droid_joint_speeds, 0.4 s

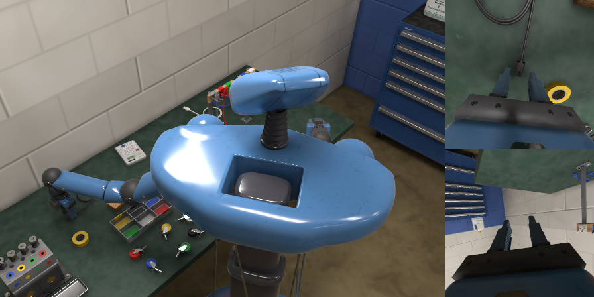R joints -12 13 114 -3 -60 -1, 665 -98 218, 91 15 -39, -19 98 -6, 38. L joints 93 45 54 2 -99 66, 54 811 42, 3 -2 -100, -36 -93 1, 39. Torso joints 625. Base. Camera -881 -108 1512, 69 19 -70, 26 -97 -1

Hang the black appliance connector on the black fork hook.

[0.00, 0.00, 0.00, 0.00, 0.00, 0.00, 0.60, 0.00, 0.00, -0.20, 0.00, 0.20, -0.01, 0.59, 0.000, 0.000, 0.000, 0.000]
